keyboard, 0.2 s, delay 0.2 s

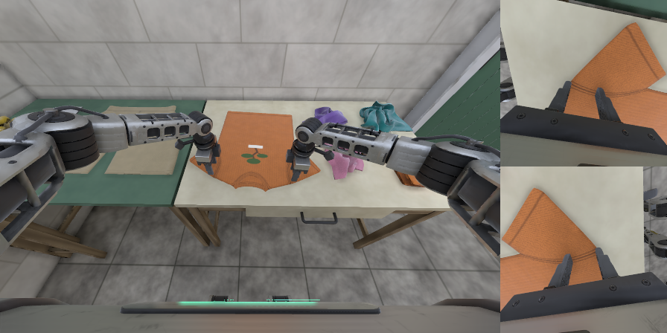R 170 524 378, 0 100 0, -10 0 -100, 44. L -151 524 410, 0 100 0, 8 0 100, 46. Base. Head 0 52. Camera 1341, 0 79 62, 100 0 0

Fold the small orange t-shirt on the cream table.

L> x3
